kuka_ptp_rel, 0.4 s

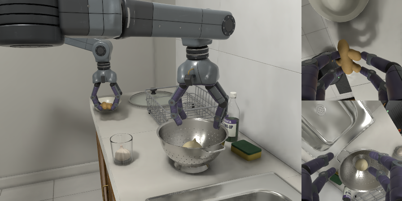R joints 93 33 -102 55 -82 80 61, 766 -211 218, 5 1 -100, -77 64 -3, 88, tips 22 -54 176, 22 53 176, -22 53 176, -22 -53 176. L joints 79 70 -97 89 -93 72 2, 575 387 87, 0 0 -100, 95 -30 0, 48, tips 22 30 176, 22 -36 176, -22 -27 176, -22 30 176. Torso joints 743. Camera 425 -915 535, 26 91 -32, 96 -28 -3

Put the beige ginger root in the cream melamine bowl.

R: PTP_REL {A1 -0.03, A2 -0.17, A3 -0.01, A4 -0.19, A5 0.00, A6 0.03, A7 -0.02}
L: PTP_REL {A1 -0.70, A2 3.52, A3 2.39, A4 -9.15, A5 2.98, A6 1.48, A7 -14.59}
L: GRIP(33.1)
